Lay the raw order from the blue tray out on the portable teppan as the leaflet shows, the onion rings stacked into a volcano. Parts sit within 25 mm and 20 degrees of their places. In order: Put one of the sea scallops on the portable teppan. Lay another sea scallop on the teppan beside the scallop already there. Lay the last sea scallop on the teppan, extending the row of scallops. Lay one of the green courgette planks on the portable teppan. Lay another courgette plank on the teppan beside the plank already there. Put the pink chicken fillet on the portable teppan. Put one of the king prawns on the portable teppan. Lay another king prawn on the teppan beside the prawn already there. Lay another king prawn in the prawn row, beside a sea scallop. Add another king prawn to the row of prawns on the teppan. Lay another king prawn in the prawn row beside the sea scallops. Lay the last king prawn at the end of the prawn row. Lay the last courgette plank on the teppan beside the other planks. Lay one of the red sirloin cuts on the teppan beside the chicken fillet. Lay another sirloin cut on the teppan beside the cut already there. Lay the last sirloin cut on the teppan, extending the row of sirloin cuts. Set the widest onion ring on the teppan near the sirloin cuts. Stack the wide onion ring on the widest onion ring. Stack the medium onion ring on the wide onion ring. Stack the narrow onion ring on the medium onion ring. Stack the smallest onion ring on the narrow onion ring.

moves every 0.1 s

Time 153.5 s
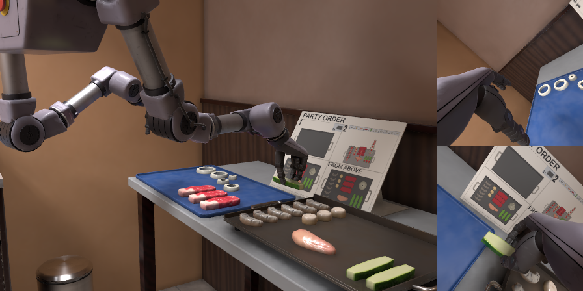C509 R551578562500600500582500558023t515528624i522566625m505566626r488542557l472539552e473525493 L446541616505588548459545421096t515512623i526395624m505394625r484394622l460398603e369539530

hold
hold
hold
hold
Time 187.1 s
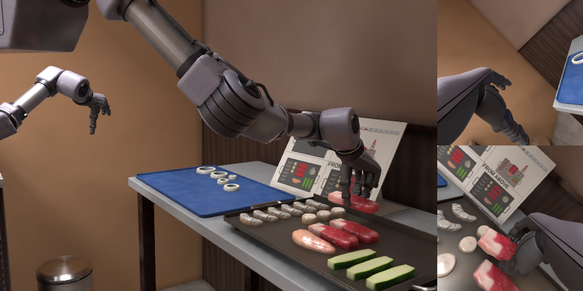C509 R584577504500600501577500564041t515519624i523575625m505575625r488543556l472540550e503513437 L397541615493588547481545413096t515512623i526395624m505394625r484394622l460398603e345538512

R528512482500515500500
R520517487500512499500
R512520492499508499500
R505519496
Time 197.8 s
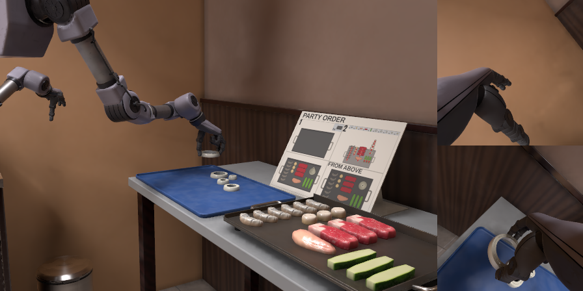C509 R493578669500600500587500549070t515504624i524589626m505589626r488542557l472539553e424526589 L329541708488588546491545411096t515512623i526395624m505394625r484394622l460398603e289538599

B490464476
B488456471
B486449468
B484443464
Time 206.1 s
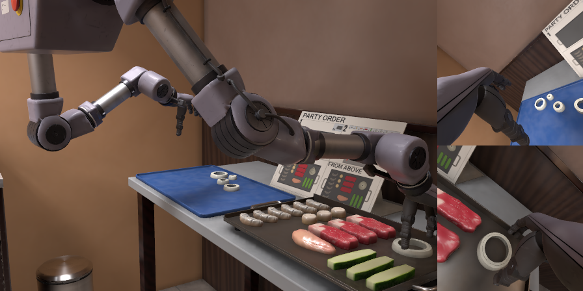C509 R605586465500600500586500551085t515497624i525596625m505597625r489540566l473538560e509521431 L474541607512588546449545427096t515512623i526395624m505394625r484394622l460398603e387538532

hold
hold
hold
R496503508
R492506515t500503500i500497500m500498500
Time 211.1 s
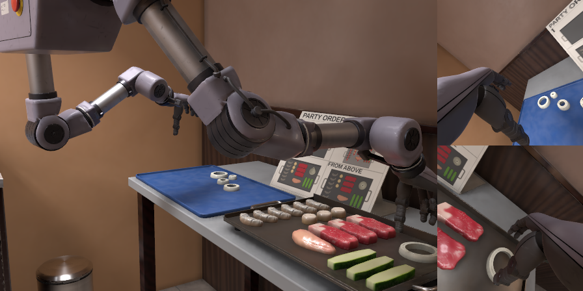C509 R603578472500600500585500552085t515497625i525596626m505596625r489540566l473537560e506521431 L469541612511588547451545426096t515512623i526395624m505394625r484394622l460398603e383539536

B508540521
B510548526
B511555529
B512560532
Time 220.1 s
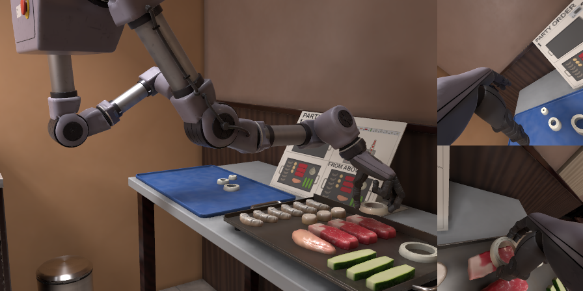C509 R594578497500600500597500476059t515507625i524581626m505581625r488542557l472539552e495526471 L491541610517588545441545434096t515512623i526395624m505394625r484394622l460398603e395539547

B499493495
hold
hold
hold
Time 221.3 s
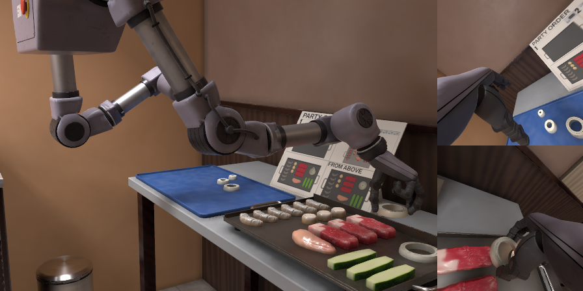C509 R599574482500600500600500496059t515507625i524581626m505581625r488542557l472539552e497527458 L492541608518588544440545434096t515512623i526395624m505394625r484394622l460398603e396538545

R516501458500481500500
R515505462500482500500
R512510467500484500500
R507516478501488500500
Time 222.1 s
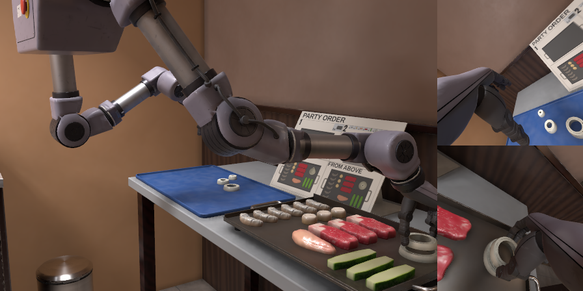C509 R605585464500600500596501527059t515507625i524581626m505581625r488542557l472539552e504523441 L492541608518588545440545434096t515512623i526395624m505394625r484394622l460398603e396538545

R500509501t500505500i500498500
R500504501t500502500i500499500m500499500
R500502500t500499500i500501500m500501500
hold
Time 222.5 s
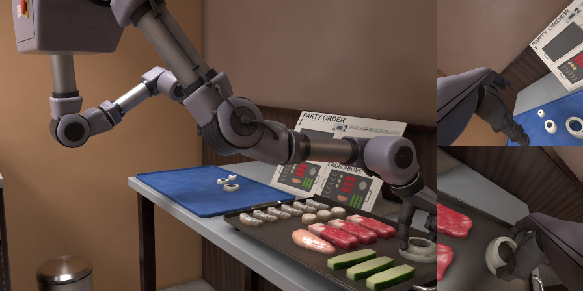C509 R605587464500600500596500526061t515506625i524582626m505582625r488542557l472539552e504523442 L492541608518588544440545434096t515512623i526395624m505394625r484394622l460398603e396538545

R500498500t500499500i500501500m500501500
R500488500t500499500i500502500m500501500
R500478500t500497500i500503500m500503500
R500478500t500495500i501508500m500508500r500499503l500499502
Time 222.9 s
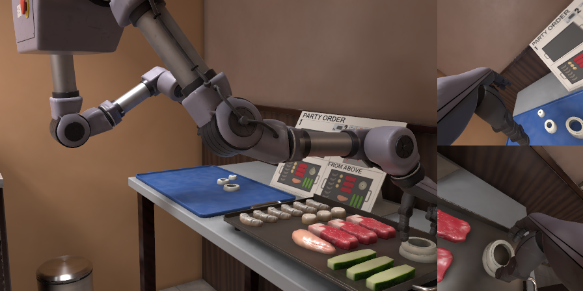C509 R605581464500600500596500526066t515504625i524585626m505584625r488542558l472539552e503523440 L492541608518588544440545434096t515512623i526395624m505394625r484394622l460398603e396538545

R499484500t500497500r500499505l500499504
R499492500t500499500r500499506l500499505
Rt500501500i500501500r500499505l500499504
Rl500499503
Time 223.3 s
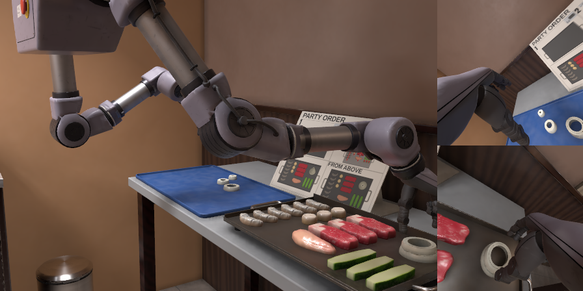C509 R605578464500600500596500526073t515502625i524591626m505590625r489540564l473538558e503524439 L492541608518588544440545434096t515512623i526395624m505394625r484394622l460398603e396538545

Rr500500502
Rr500500501l500500501
hold
hold
R500500501
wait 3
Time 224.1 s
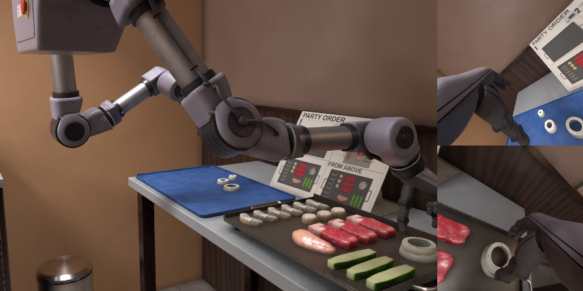C509 R605578464500600500596500526073t515503625i524591626m505590625r489540566l473538559e503524439 L492541608518588544440545434096t515512623i526395624m505394625r484394622l460398603e396538545

B500502503
B498506512
B496512524
B494518537
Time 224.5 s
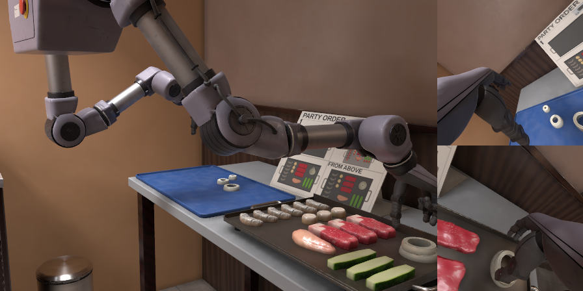C509 R604578475500600500595500531073t515503625i524591626m505590625r489540566l473538559e503523444 L484541614516588545443545431096t515512623i526395624m505394625r484394622l460398603e392538546

B492523549
B489528559
B488532566
B487534572
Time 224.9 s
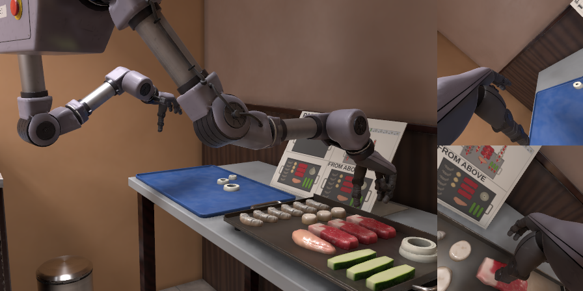C509 R592578517500600499588501548073t515503625i524591626m505590625r489540566l473538559e499523466 L450541631507588547456545422096t515512623i526395624m505394625r484394622l460398603e373538548

B486536577
B485536577
B485536578
B486535576
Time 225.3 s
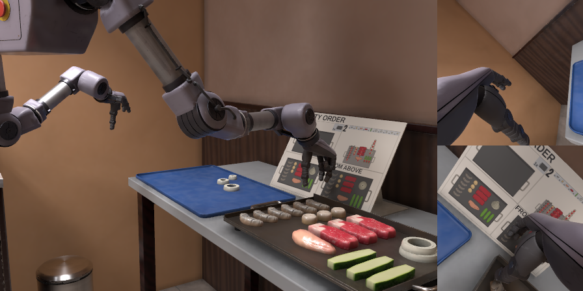C509 R567578566500600499575501566073t515503625i524591626m505590625r489540566l473538559e489523494 L402541645496588548475545414096t515512623i526395624m505394625r484394622l460398603e346538546

B488532568
B489529561
B491524551
B493519541
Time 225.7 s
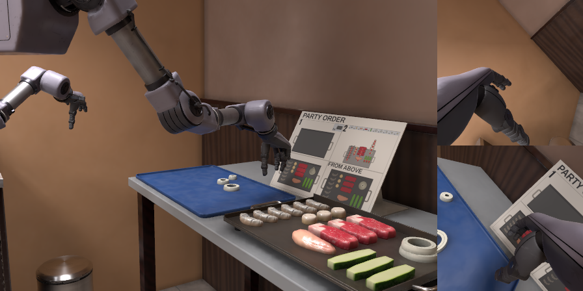C509 R541578597500600499562501578073t515503625i524591626m505590625r489540566l473538559e475523515 L365541647488588546490545411096t515512623i526395624m505394625r484394622l460398603e326538540

B495514529
B498508517
hold
hold
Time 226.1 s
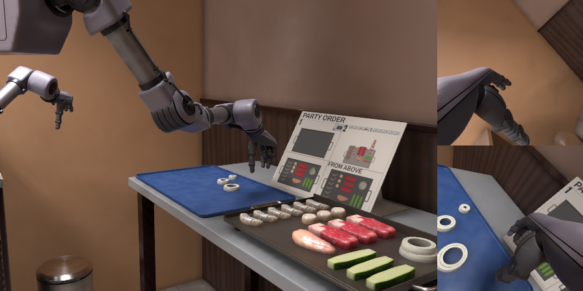C509 R534578605500600499559500581073t515503625i524591626m505590625r489540566l473538559e470524521 L356541647486588546494545411096t515512623i526395624m505394625r484394622l460398603e320538537

hold
hold
hold
hold
hold
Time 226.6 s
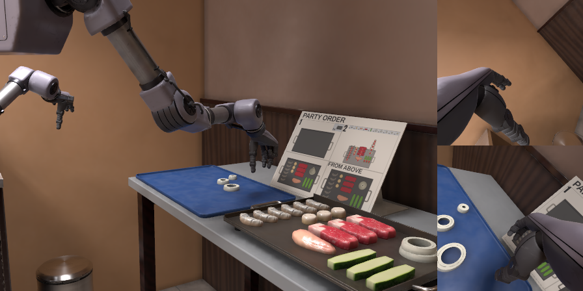C509 R534578605500600500559500581073t515503625i524591626m505590625r489540566l473538559e471524521 L356541646486588546494545411096t515512623i526395624m505394625r484394622l460398603e320538537

R489496501500502500500t500502500i500498500m500497500
R477493501500504500500t500504500i500496500
R464498502500505500500t501500500i500501500m500499500
R459506503500506500500t500505500i500499500m500498500r500500499l500500499
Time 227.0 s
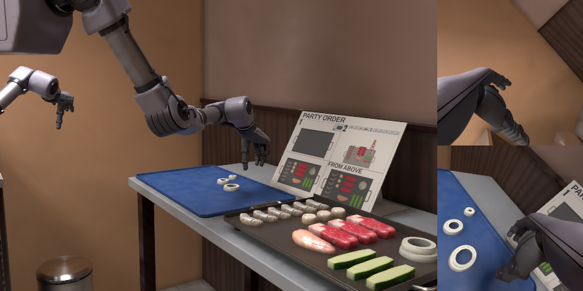C509 R526576605500600500562500578068t515505625i524588626m505588625r489540566l473538559e465527519 L356541646486588546494545411096t515512623i526395624m505394625r484394622l460398603e320538537

R463520503500507500500t500500499m500499500r500500501l500500501
R474531502500507500500t500501500i500501500
R486533500500505500500t500506500i500497500m500497500r500500499l500500499
R495527500500502500500t500501500i500498500m500500499r500500499l500500499
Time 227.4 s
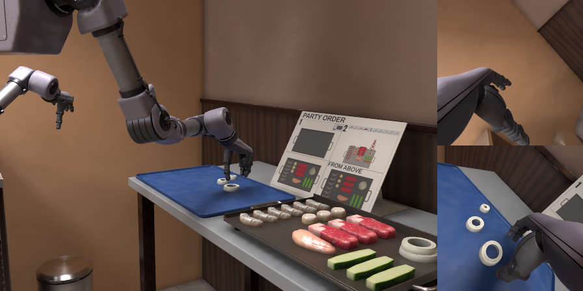C509 R514587606500600500570500572065t515507624i524589626m505586625r489540566l473538560e454531520 L356541646486588546494545411096t515512623i526395624m505394625r484394622l460398603e320539537

R499516500m500501500r500499500l500499500
Rr500500501l500500501
hold
R500500500t500499500
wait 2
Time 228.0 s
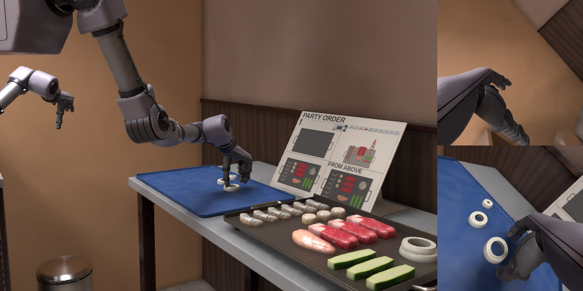C509 R513591606500600500570500572065t515507624i524587626m505587625r489540566l473538560e453531521 L356541646486588546494545411096t515512623i526395624m505394625r484394622l460398603e320538537

hold
R501500500
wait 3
R493503506500501500500
R487506511t500502500m500498500
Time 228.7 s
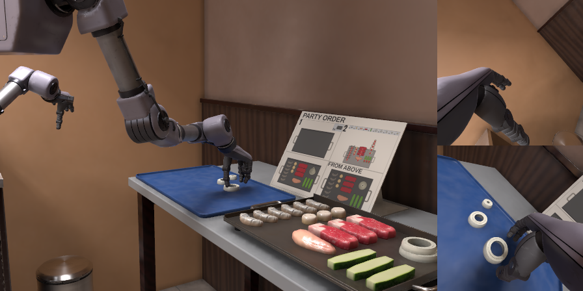C509 R513592607500600500570500571065t515507624i524587626m505587625r489540566l473538560e453531522 L356541646486588546494545411096t515512623i526395624m505394625r484394622l460398603e320538537

R489508510t500506500i500496500m500495500
R496509503m500495500
R500508499t500505500i500496500m500495500
R500506499t500504500i500496500m500495500
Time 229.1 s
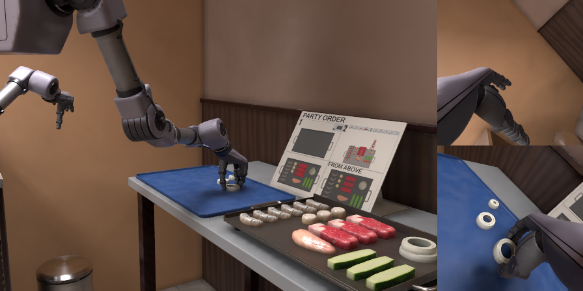C509 R510595609500600500570500571055t515513624i524583626m505582625r489540566l473538560e451531524 L356541646486588546494545411096t515512623i526395624m505394625r484394622l460398603e320538537

Rt500504500i500496500m500495500
Rt500504500i500495500m500495500
Rt500499500i500495500m500499500
Rt500501500i500499500m500499500
Rt500506499i500499499m500497499r500500499l500500499
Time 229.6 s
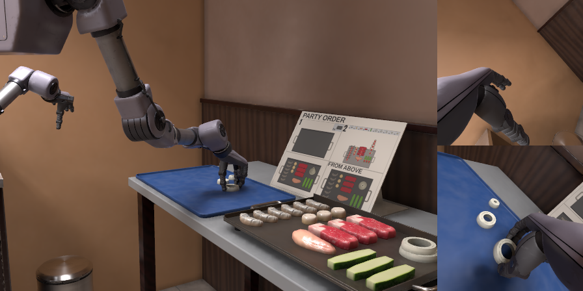C509 R510596609500600500570500571050t515513624i523578626m505578626r489540566l473538560e451531524 L356541646486588546494545411096t515512623i526395624m505394625r484394622l460398603e320538537

Rt501509499i500498499m500496499r500500497l500500497
R500497500i500497499m500496499
R500492500i500496500m500496499r500500497l500500497
R500482500r500500497l500500498
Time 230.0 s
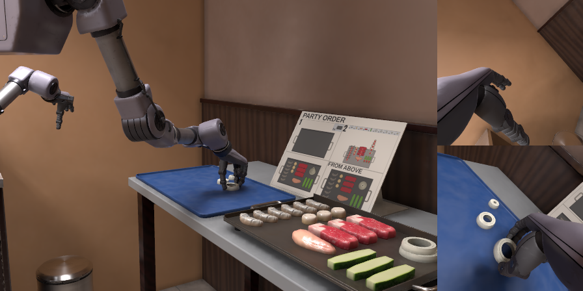C509 R510594609500600500570500571048t515515624i523578625m505577625r489540563l473538557e451531524 L356541646486588546494545411096t515512623i526395624m505394625r484394622l460398603e320538537

R500472500m500496499l500500498
R500464500r500500497l500500498
R501461500
R501475500
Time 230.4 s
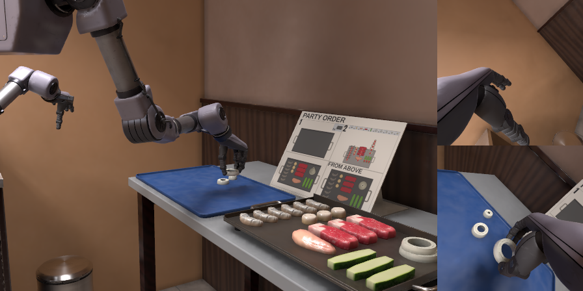C509 R510580609500600500570500571047t515515624i523578625m505577625r489540560l473538554e452532521 L356541646486588546494545411096t515512623i526395624m505394625r484394622l460398603e320538537

R500490501t500507500r500501498l500501499
hold
hold
Rr500501499l500501499 B500499499
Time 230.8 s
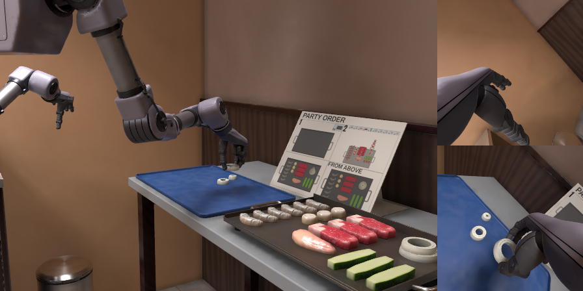C509 R510578609500600500570500571047t515516624i523578625m505577625r488541558l473538553e452532522 L356541646486588546494545411096t515512623i526395624m505394625r484394622l460398603e320538537

B500494492
B501484480
B502473466
B502462452
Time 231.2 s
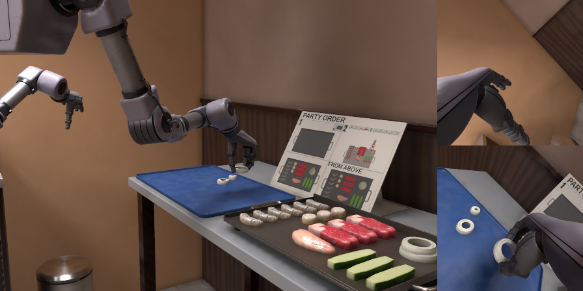C509 R521578600500600500574500567047t515516625i523578625m505577625r488542557l472539552e459532516 L369541646488588546489545412096t515512623i526395624m505394625r484394622l460398603e328538538

B501454441
B501448433
B501443428
B500441425
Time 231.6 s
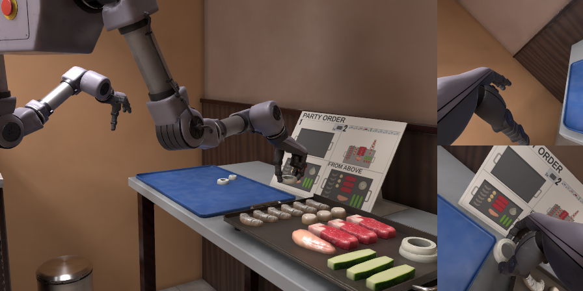C509 R557578563500600500586500552047t515516625i523578625m505577625r488542557l472539552e479532492 L417541636497588548473545415096t515512623i526395624m505394625r484394622l460398603e355539539

B500442426
B500445430
B501451437
B501459447
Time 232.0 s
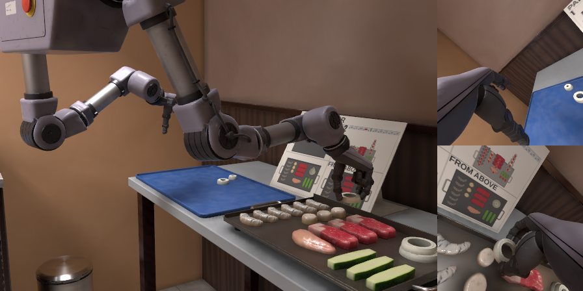C509 R587578515500600500594500533047t515516625i523578625m505577625r488542557l472539552e496532462 L465541616507588547456545422096t515512623i526395624m505394625r484394622l460398603e384539533

B501468458
B501479473
B501491488
hold
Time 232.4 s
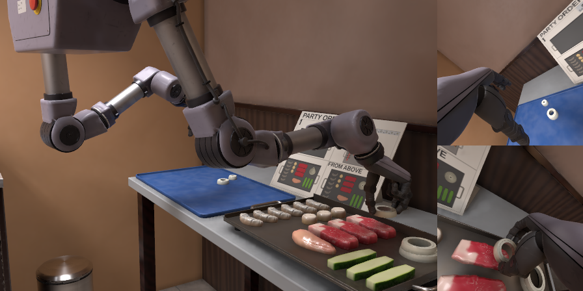C509 R596578492500600500597500524047t515516625i523578625m505577625r488542557l472539552e501532448 L484541604511588546449545427096t515512623i526395624m505394625r484394622l460398603e396539529

hold
hold
hold
hold
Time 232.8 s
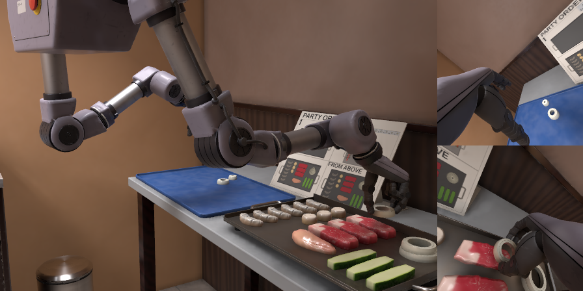C509 R596578493500600500597500524047t515516625i523578625m505577625r488542557l472539552e501532448 L483541605512588546449545427096t515512623i526395624m505394625r484394622l460398603e396538529

hold
R501492497500497500500
R502485492500493500500
R505485484500489500500
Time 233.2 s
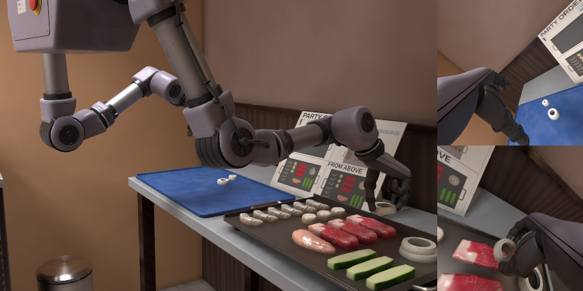C509 R596575492500600500596500529047t515516625i523578625m505577625r488542557l472539552e502531446 L483541605512588546449545427096t515512623i526395624m505394625r484394622l460398603e396538529

R507489477500487500500
R509492470500485500500
R511495466500484500500
R511499465500484500500
